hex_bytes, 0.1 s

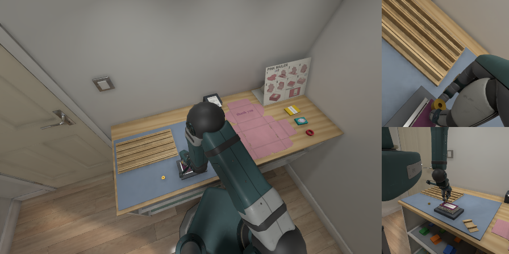R -44 880 313, -10 99 -4, -42 -1 91, 5, tips 16 34 124, 15 61 126, 7 45 63. Base. Head 26 57. Camera 955, 0 84 54, 100 0 0

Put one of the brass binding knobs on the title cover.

7F47FF802785942965FFF800800800800800800800800800800800800800800
